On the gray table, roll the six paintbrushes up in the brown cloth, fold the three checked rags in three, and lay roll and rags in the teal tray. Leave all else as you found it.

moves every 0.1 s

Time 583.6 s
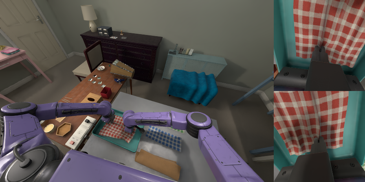C549 R491678308500600500536500593002e569598289 L450679325500600500465500406004e385583292

hold
hold
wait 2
R501498501 L499499499500500500504
R501494501 L499495499
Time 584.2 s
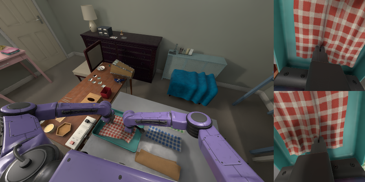C549 R491678308500600500536500593003e569598289 L450678325500600501465500406002e385582291

R500487501 L500488500
R500481500 L500482500
R500475499e502487504 L500476499
R500472499e504485504 L500471499
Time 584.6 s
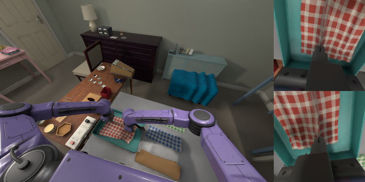C549 R491671308500600501536500593003e570594290 L450672325500600501465501406002e383581290

R500469499e504485504 L500469499
R499468498e503483504 L500468498
R499468498e503482504 L499469497
R499468497e501481504 L499468497
